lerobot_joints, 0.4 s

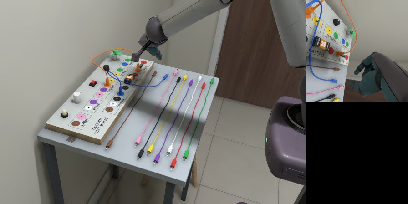R joints -3 39 -13 95 -64 39 62, 575 -212 949, -29 -51 -81, 86 -51 1, 7, tips 15 31 124, 16 63 125, 7 43 75, -10 40 66, -22 39 59. Torso joints 670. Base. Camera 288 787 1534, 22 -76 -61, -94 -32 7
{"j1.pos": -2.7, "j2.pos": 38.6, "j3.pos": -13.5, "j4.pos": 94.6, "j5.pos": -63.8, "j6.pos": 39.3, "j7.pos": 61.6, "grip.pos": 8, "thumb_x.pos": 15.3, "thumb_y.pos": 31.0, "thumb_z.pos": 124.3, "index_x.pos": 15.7, "index_y.pos": 63.1, "index_z.pos": 125.0, "middle_x.pos": 6.6, "middle_y.pos": 43.4, "middle_z.pos": 74.7, "ring_x.pos": -9.7, "ring_y.pos": 40.1, "ring_z.pos": 65.8, "little_x.pos": -21.5, "little_y.pos": 39.4, "little_z.pos": 59.4, "t1.pos": 670.4, "forward.pos": 0.0, "left.pos": 0.0, "turn_left.pos": 0.0}

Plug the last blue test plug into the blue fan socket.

{"j1.pos": -10.0, "j2.pos": 49.0, "j3.pos": -26.1, "j4.pos": 106.7, "j5.pos": -112.4, "j6.pos": 32.6, "j7.pos": 95.3, "grip.pos": 8, "thumb_x.pos": 15.4, "thumb_y.pos": 30.5, "thumb_z.pos": 124.0, "index_x.pos": 15.3, "index_y.pos": 64.1, "index_z.pos": 125.5, "middle_x.pos": 6.6, "middle_y.pos": 43.4, "middle_z.pos": 74.7, "ring_x.pos": -9.8, "ring_y.pos": 40.2, "ring_z.pos": 65.8, "little_x.pos": -21.1, "little_y.pos": 39.4, "little_z.pos": 59.1, "t1.pos": 670.4, "forward.pos": -0.2, "left.pos": 0.1, "turn_left.pos": 0.0}
